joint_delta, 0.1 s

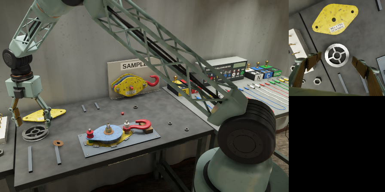R joints 52 53 79 0 48 68, 603 -725 64, 0 -1 -100, -87 50 0, 134. Torso joints 147. Camera 520 376 694, -38 -82 -44, -91 42 1

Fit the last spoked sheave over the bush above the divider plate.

R500508501500491500500
